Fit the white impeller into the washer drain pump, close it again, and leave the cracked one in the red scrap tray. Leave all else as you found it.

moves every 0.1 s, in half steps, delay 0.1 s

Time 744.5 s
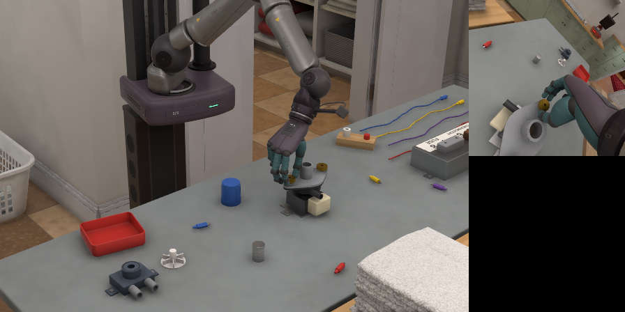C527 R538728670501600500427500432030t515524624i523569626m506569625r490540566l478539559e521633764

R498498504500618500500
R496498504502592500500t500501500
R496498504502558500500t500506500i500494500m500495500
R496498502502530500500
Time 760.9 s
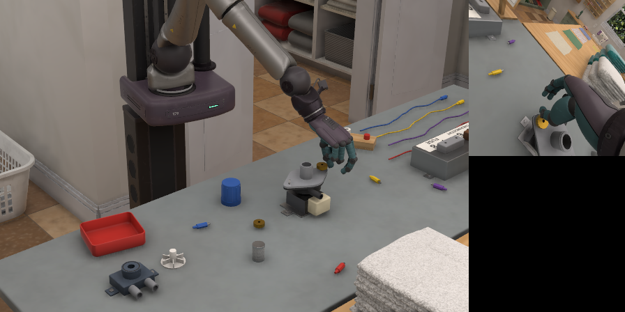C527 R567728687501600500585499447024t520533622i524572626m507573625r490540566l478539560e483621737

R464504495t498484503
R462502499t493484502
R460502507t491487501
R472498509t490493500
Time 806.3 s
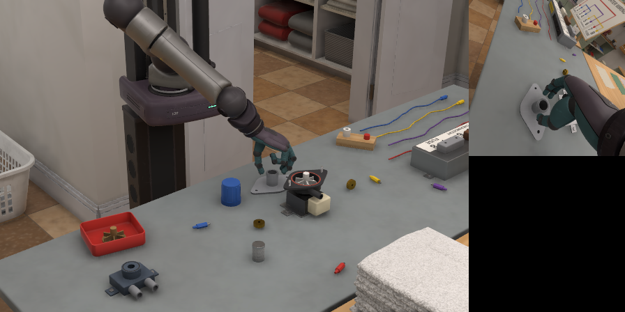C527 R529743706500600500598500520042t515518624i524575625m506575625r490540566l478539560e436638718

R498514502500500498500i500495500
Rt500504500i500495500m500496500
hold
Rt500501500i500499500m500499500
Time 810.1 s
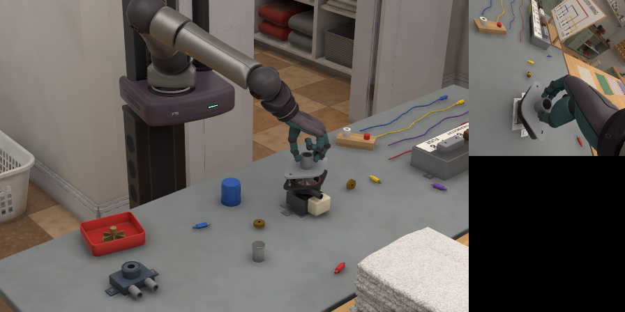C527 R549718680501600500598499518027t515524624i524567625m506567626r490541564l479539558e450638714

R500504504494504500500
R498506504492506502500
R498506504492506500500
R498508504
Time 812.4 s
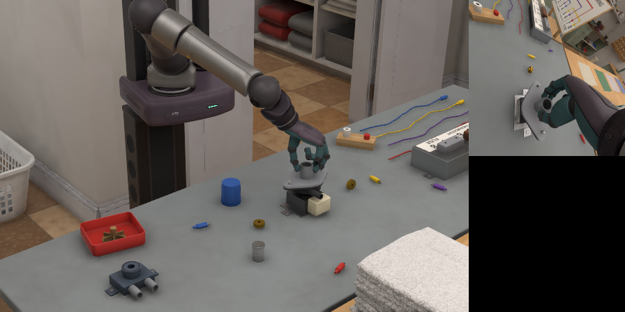C527 R549725680500600496599501515028t515524624i524567625m506567626r490541564l479539558e451638714

R502460506500498500500t500493500i500508500m500509500r500500501l500500501
R510458514500494500500t500496500m500506500e502494504
R531466531502488500500r500500502l500500501
R553476549502482500500l500500501
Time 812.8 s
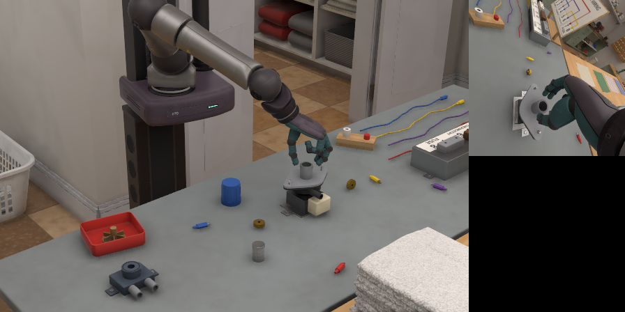C527 R550720681500600496599501516043t515518624i524575625m506576626r490541565l479539558e451636716

R574486568502478500500
R584494578502476500500
R588510584502474500500
R584528580502474500500
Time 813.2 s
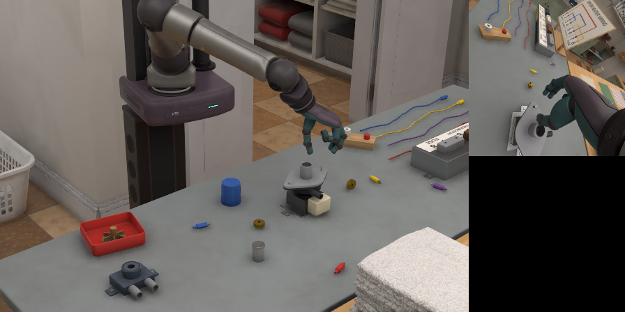C527 R563717692500600498596501529044t515517624i524576625m506577626r490541566l479539559e461638714

R574556570502472500500
R559580556502470500500
R541596539502470500500
R523600525502474500500
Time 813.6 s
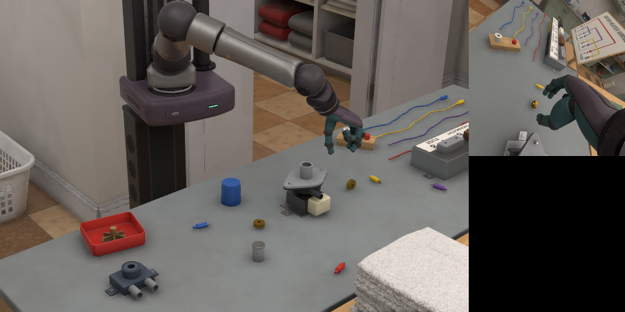C527 R575727704500600499589501545044t515517624i524576625m506577626r490541566l479539559e473647710

R510584512502480500500
R502560506502488500500
R500532502
R498514502500498498500
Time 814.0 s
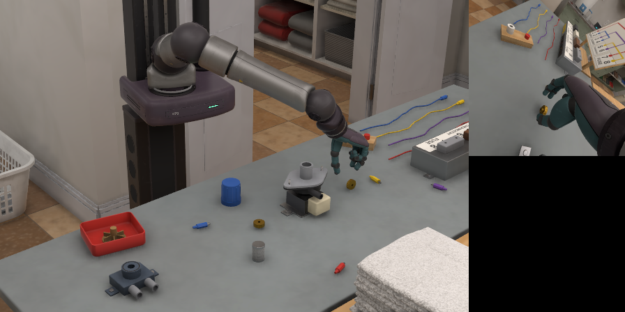C527 R578741706499600500584501555044t515517624i524576625m506577626r490541566l479539559e477656707

hold
hold
hold
hold
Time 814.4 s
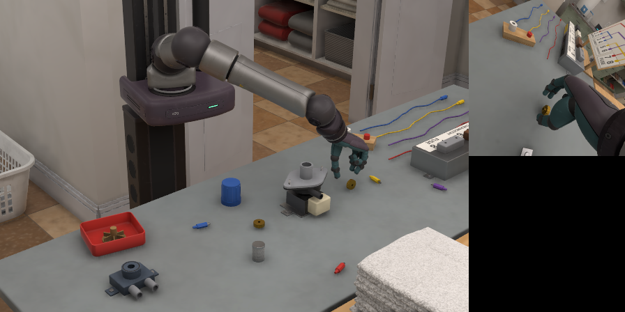C527 R578742706500600500583500555044t515517624i524576625m506577626r490541566l479539559e477657706

hold
R496496500
hold
hold
R496498500
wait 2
R512498494500496500500
R528500483500492500500
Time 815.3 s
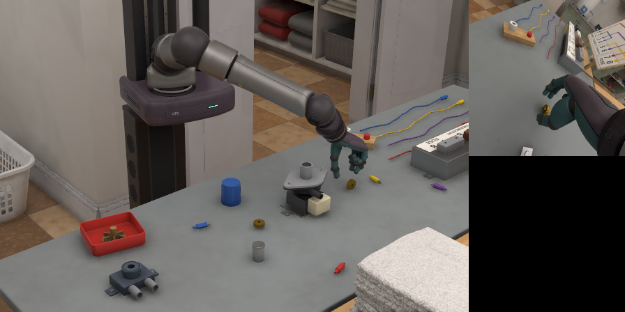C527 R578742706500600500583500555044t515517624i524576625m506577626r490541566l479539559e477657706

R547502475500486500500
R557508475500484500500
R552516489500488500500
R538522505
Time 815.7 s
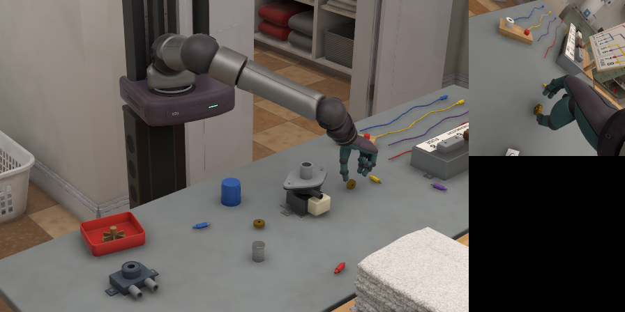C527 R586743702500600500579500562044t515517624i524576625m506577626r490541566l479539559e487665707

R514518518
R498508518
R486502518
R484496516
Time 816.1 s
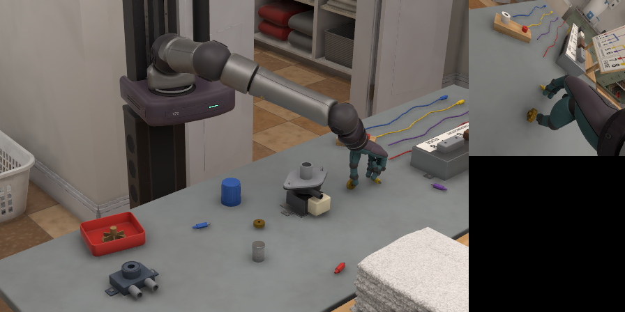C527 R589746704500600500578500563044t515517624i524576625m506577626r490541566l479539559e489666707

R486490516
R486482512
R476476507
R464476501
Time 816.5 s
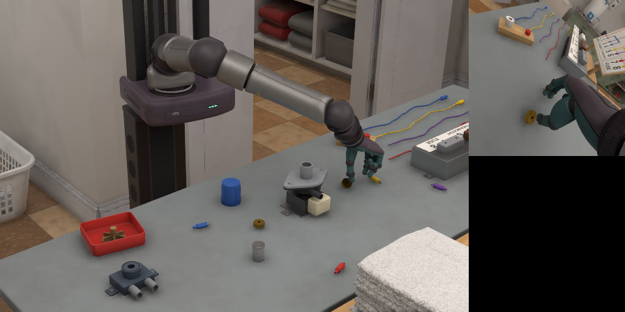C527 R587744706500600500578500563044t515517624i524576625m506577626r490541566l479539559e486662707

R452484495500498500500
R450490493
R464496495
hold
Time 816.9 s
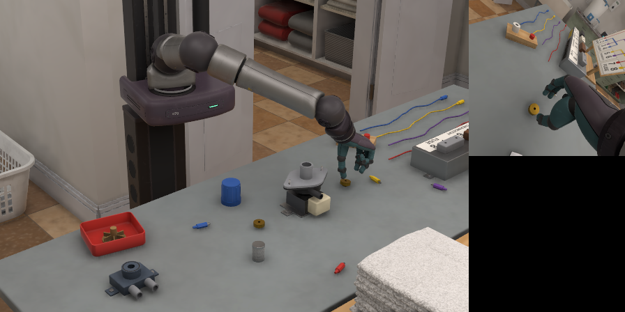C527 R579742705500600500577500563044t515517624i524576625m506577626r490541566l479539559e480659706

hold
hold
R496504500500490500500
R494510500500478500500
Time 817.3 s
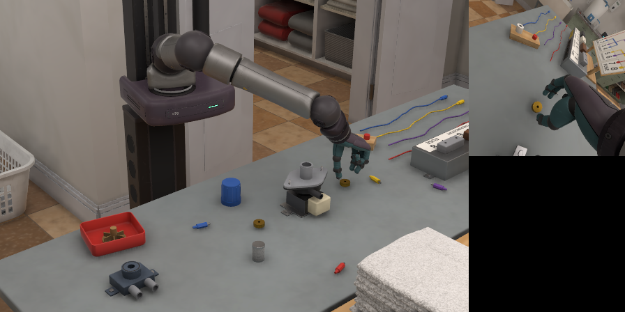C527 R578742705500600500577500564044t515517624i524576625m506577626r490541566l479539559e479659706

R492520500500468500500
R492526502500468500500e520544491
R494532502500476500500e516544492
R496532502t500505500i500495500m500494499
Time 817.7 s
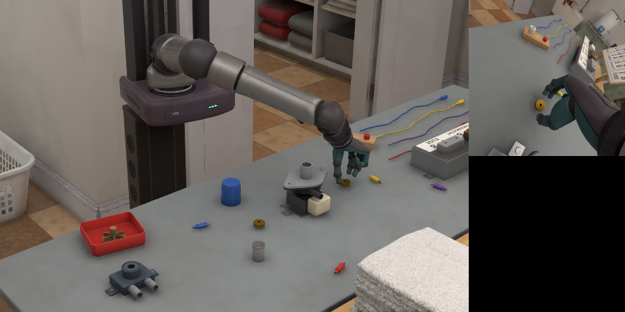C527 R577746705500600500564500577044t515517624i524576625m506577626r490541566l479539559e482666705

R498524500
Rt500505500i500495500m500494500
Rt500504500i500495500m500495500
Rt500504500i500495500m500495500
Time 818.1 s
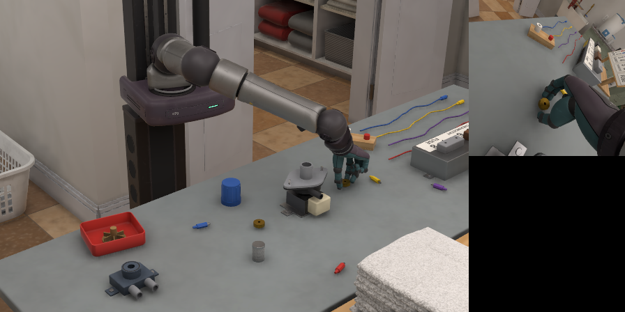C527 R578750705500600500563500578032t515523624i524570625m506570625r490541566l479539559e483669704

Rt500504500i500495500m500495500
Rt500504500i500495500m500495500
Rt500504500i500495500m500495500
Rt500499500i500497500m500495500
